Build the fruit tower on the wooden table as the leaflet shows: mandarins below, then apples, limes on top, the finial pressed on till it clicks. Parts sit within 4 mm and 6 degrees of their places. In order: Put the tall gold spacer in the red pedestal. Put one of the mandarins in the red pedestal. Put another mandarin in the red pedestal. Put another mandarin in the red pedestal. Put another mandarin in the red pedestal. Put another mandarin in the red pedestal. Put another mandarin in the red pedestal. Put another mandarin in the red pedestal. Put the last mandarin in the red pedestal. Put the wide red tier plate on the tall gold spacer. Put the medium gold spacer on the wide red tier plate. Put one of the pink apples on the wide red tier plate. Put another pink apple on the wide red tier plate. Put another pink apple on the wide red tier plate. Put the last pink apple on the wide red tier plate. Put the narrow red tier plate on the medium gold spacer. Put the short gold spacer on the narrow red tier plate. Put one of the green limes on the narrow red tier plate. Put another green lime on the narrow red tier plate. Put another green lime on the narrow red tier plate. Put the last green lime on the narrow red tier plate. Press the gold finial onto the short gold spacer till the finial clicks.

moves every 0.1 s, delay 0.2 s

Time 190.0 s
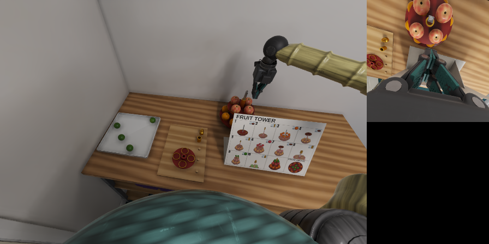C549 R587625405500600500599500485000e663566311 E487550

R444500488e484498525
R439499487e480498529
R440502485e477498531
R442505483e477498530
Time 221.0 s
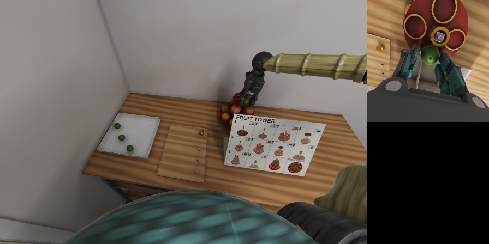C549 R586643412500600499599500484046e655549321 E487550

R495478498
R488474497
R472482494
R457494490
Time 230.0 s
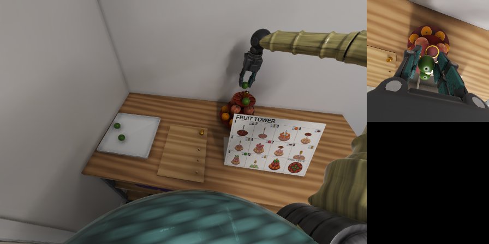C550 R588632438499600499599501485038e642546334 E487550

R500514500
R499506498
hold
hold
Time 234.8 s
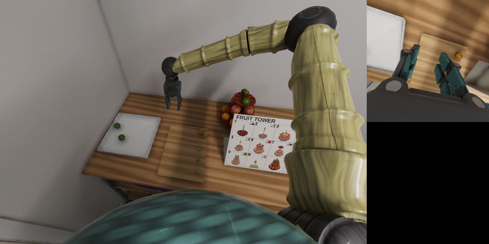C549 R478650405501600499599499484046e580540369 E487550

R443523484
R442523483
R441522483
R442523483e446520503
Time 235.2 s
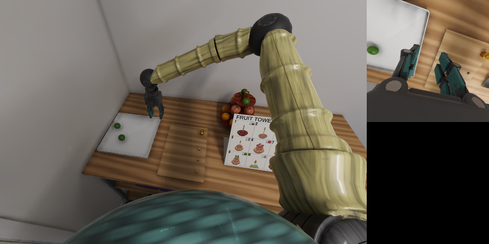C549 R452660398501600499599499484046e556546374 E487550

R442523484e447524501
R443523484
R442523483
R444522484
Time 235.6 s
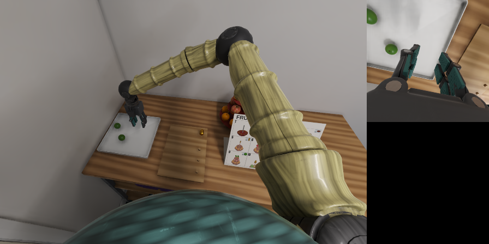C549 R427670390501600499599499484046e532556374 E487550

R446521485
R455518487
R469513491
R483506496
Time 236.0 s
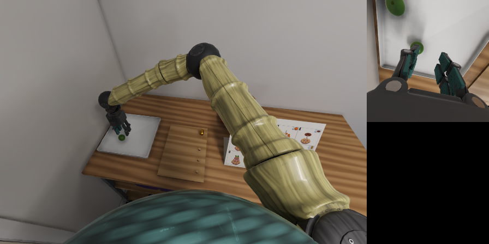C549 R405679383501600499599499484046e510566370 E487550

R494502499
hold
hold
R500500501
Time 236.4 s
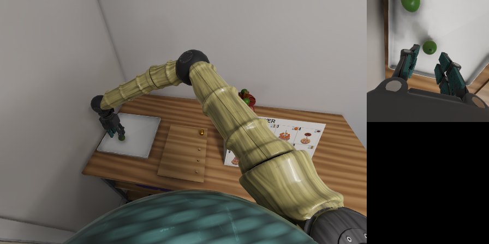C549 R400681382500600499599500484046e506568368 E487550

R500502501
R500506500
R500513500
R501520501
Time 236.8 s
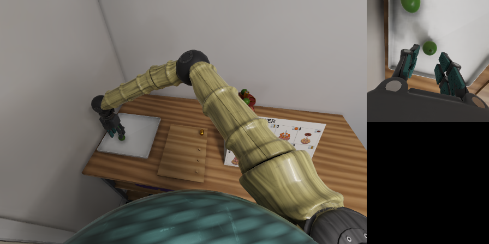C549 R400682383500600499599500484046e506569368 E487550

R501522501
R500520500
R500515499
R500509499
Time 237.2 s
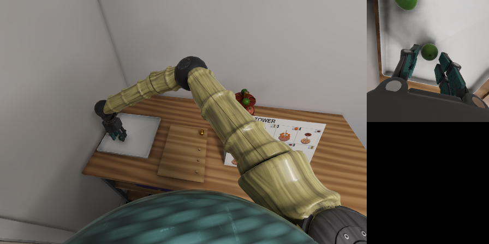C550 R400691383500600499599500484046e504575368 E487550

R500504500501500500489
hold
hold
hold
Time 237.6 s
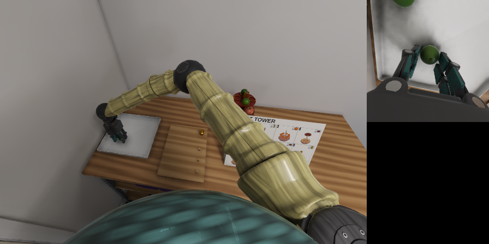C549 R400694383500600500599500484039e504577367 E487550

R500496500
R500490500500500500496
R501480500
R503470500500501500500
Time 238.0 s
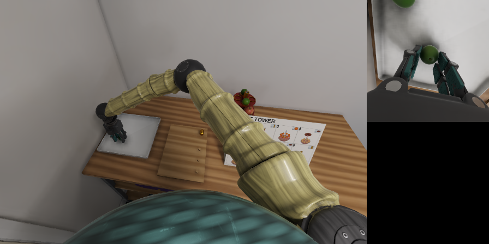C550 R400692383500600500599500484038e504575368 E487550

R512465503500503500500
R525467506499506500500
R539473510499510500500
R551479513499513500500
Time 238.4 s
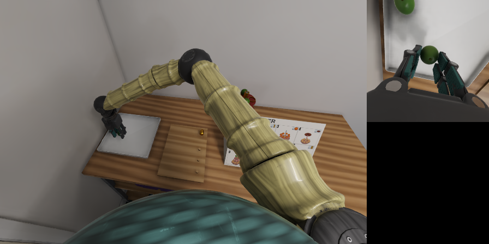C549 R406679384500600501598500480038e512565370 E487550

R558483515499515499500
R559483515499516499500
R559483515499515499500
R560483515500515499500
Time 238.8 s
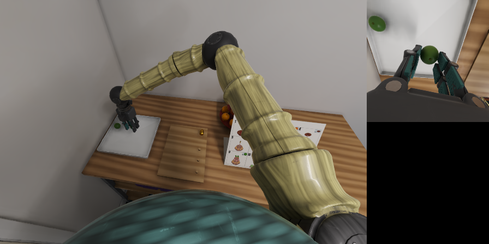C549 R429670390500600500592501460038e533554374 E487550

R561484515500516499500
R560484515499516500500
R560483515499515500500
R559483515499515499500
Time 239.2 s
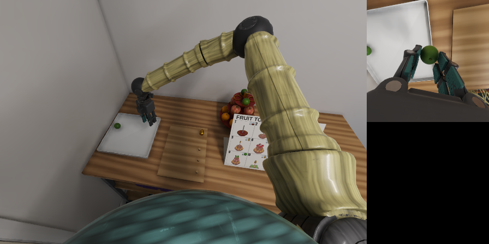C549 R455663397499600500580501440038e556545373 E487550

R559483515500516499500
R559484515500516499500
R560484515500515499500e551491485
R560483516500515499500
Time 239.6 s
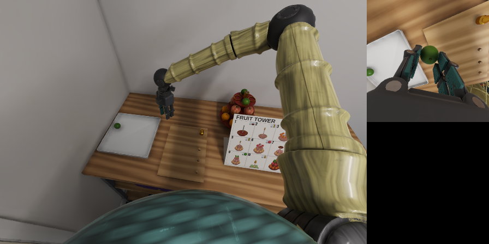C549 R480656403499600500564501423038e578538369 E487550

R560484515499515499500
R559482515499516499500
R559483514500516499500
R559483515500515499500
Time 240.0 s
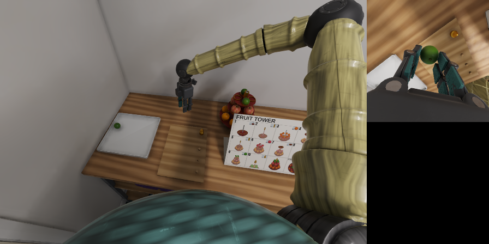C550 R505648410500600500545500411038e600534360 E487550

R559483515500515500500
R559483515500515500500e541500476
R559483515500515499500e538501476
R559483515500515499500
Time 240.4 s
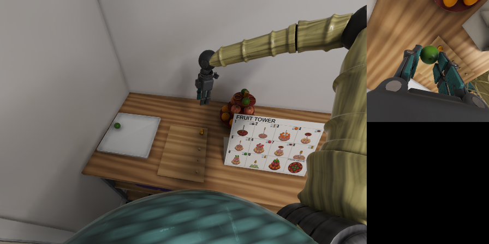C550 R531641416499600500524500403038e618532350 E487550

R558483515500516499500
R559482515500516499500
R556486514500514499500
R550491512500513499500
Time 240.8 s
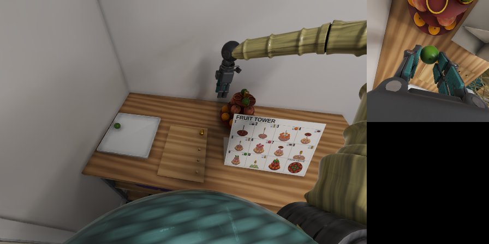C549 R557634423499600500500500400038e633533339 E487550

R538500510500510499500
R522511506500506499500
R510518503500503499500
R503517501
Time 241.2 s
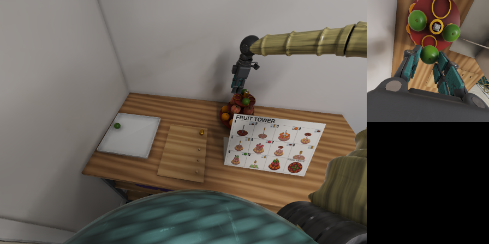C549 R573634427499600500486500401038e638535335 E487550

R500510500
hold
hold
hold
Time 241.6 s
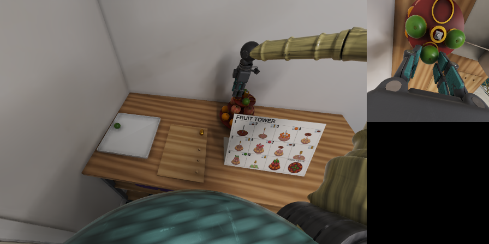C550 R574639427500600500485500401038e638537336 E487550

hold
R499502499e501503500
R500504499e501505501
R500508499
R500509499
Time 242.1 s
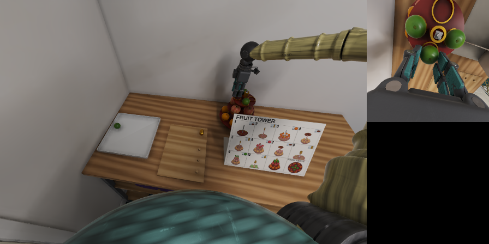C549 R574640427500600500485500401038e639538336 E487550

R499507499
R499504499500500500510
R499501499500500500508
hold
